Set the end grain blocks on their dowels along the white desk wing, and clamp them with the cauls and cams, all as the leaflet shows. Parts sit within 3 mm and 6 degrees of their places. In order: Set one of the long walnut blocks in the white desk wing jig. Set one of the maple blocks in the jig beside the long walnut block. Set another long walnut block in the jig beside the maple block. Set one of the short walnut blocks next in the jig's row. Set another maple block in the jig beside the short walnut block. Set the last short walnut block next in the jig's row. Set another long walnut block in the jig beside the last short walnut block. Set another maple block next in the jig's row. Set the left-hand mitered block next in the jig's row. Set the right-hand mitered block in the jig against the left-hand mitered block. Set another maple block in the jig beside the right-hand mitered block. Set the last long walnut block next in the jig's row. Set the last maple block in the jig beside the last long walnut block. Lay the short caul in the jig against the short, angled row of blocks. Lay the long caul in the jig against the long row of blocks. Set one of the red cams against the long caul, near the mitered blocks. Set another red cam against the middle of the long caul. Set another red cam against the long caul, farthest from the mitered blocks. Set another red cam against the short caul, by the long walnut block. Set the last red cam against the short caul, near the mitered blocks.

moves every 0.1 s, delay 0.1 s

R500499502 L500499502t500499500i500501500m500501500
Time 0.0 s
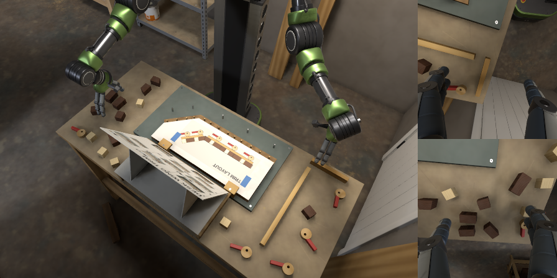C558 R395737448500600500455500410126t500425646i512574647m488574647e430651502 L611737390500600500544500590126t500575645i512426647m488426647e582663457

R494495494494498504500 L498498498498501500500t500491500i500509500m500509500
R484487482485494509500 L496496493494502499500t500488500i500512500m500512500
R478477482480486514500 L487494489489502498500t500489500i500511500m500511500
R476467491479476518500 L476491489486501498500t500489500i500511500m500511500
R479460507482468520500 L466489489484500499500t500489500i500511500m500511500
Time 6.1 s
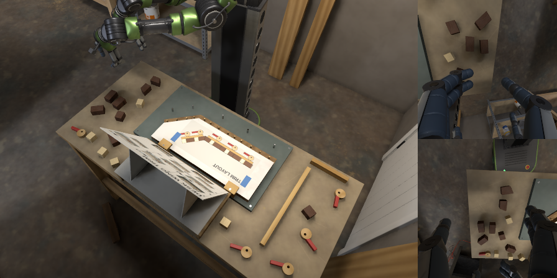C558 R409713512500600500588500452126t500425646i512574647m488574647e482680567 L392711482480597516423474558049t500534645i512467646m488467646e502658485

B524505500
hold
hold
hold
hold
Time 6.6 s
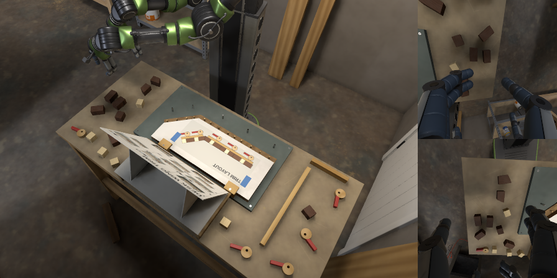C558 R407713504500600500588500452126t500425646i512574647m488574647e480680557 L390711474480597516423474558049t500534645i512467646m488467646e499659475

hold
hold
hold
hold
hold
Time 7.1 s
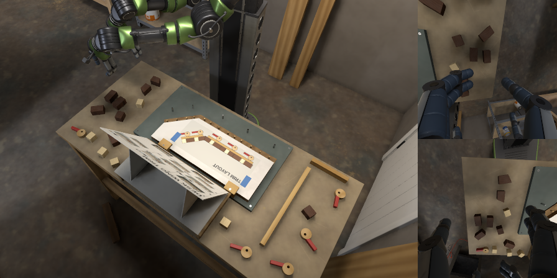C558 R407713503500600500588500452126t500425646i512574647m488574647e479680556 L389711473480597516423474558049t500534645i512467646m488467646e499658474

hold
hold
hold
hold
hold
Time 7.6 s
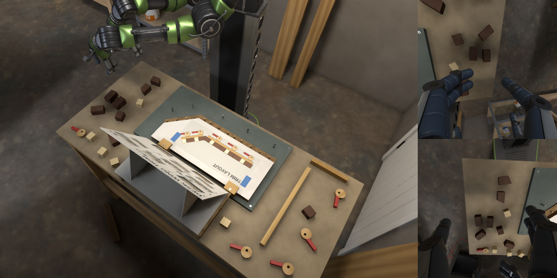C558 R407713504500600500588500452126t500425646i512574647m488574647e479680556 L390711474480597516423474558049t500534645i512467646m488467646e499658475

hold
R502503502e500504500 L502503502e500504500
R502509502e500510500 L502509502e499510500
R502517501e500519499 L502517502e499518500
R501525500e499525499 L501525500e499524500
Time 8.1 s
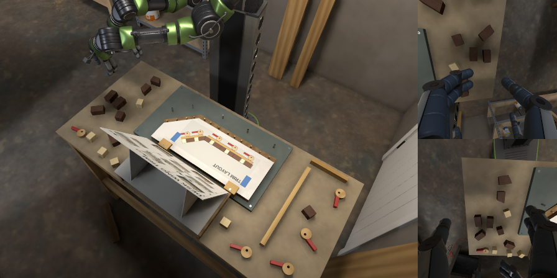C558 R407714504500600500588500452126t500425646i512574647m488574647e479681556 L390713474480597516423474558049t500534645i512467646m488467646e499659475

R501532500e500528500 L501532500e499527500
R501534500e501529501 L501534500e499528500
R502532500e501529501 L502532500e499529500
R502530501e500529500 L502529501e500529500
R502529501e500529500 L502528501e500529500
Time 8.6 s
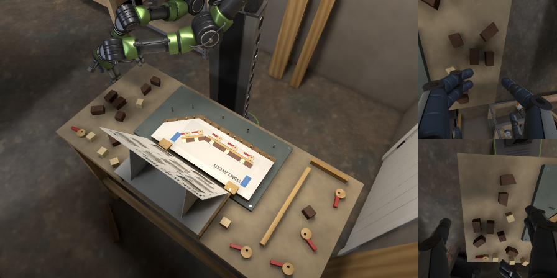C558 R407726504500600500588500452126t500425646i512574647m488574647e480691557 L390725474480597516423474558049t500534645i512467646m488467646e499669475

R501529501e500529499 L502528501e499528500
R501528500e499529499 L501528500e499528500
R501528500e499529499 L501528500e499528500
R501527500e499529499 L501528500e499528500
R501527501e500529500 L502527500e499528500
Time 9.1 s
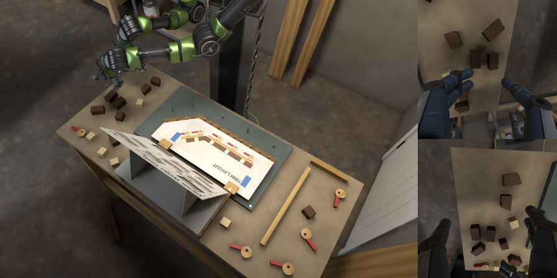C558 R407738504500600500588500452126t500425646i512574647m488574647e480702557 L390736474480597516423474558049t500534645i512467646m488467646e499680475

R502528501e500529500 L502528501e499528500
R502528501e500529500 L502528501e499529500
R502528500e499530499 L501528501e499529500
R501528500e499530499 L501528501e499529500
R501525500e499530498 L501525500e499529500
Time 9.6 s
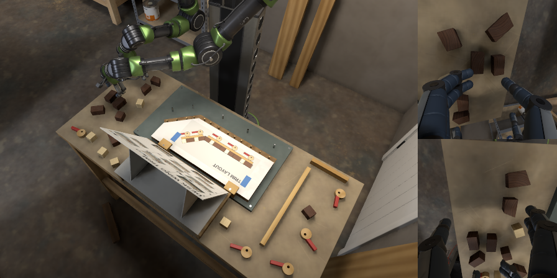C558 R407749504500600500588500452126t500425646i512574647m488574647e480713557 L390747474480597516423474558049t500534645i512467646m488467646e499691475

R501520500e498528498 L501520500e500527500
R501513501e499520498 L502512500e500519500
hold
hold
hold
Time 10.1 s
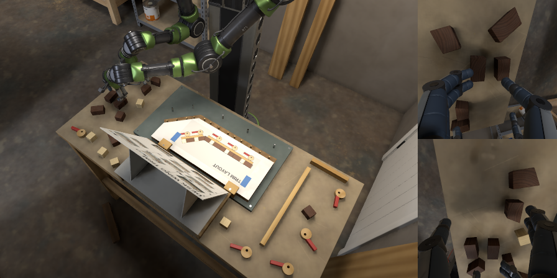C558 R407755504500600500588500452126t500425646i512574647m488574647e479722556 L390753474480597516423474558049t500534645i512467646m488467646e499700475

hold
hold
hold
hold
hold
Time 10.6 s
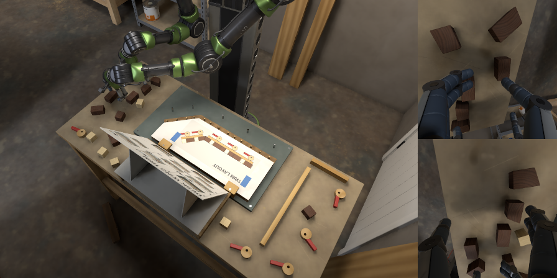C558 R407755504500600500588500452126t500425646i512574647m488574647e479722556 L390753474480597516423474558049t500534645i512467646m488467646e499701475

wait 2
R502499495 L505499497
R503499487 L512499492
R509499468 L528500480
R518499455 L545500469
R537499472 L557500460
R553499502 L562499457
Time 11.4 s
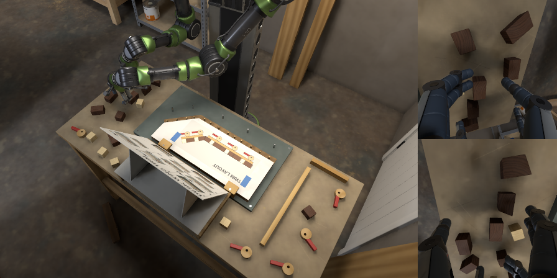C558 R410755495500600500588500452126t500425646i512574647m488574647e475723554 L398753468480597516423474558049t500534645i512467646m488467646e504705473

R560500539 L557499461
R557500562 L548499469
R548499570 L533499479
R539499566 L520500487
R529499552 L510500493
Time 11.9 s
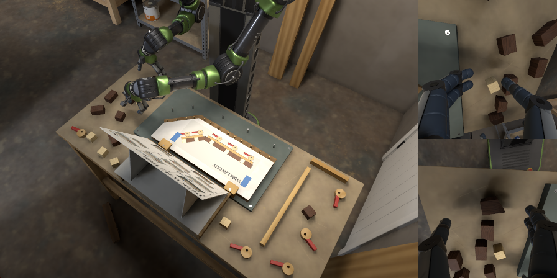C558 R430755510500600500588500452126t500425646i512574647m488574647e480716576 L416753455479597516423474558049t500534645i512467646m488467646e519714471

R521499538 L505500496
R513499523
R508499514
hold
hold
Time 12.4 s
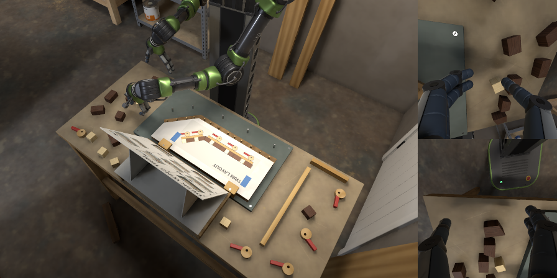C558 R436755522500600499588500452126t500425646i512574647m488574647e485704593 L418753453480597516423474558049t500534645i512467646m488467646e521714470

hold
hold
R501500500 B500500499
B500498492
B500494479
B501488464
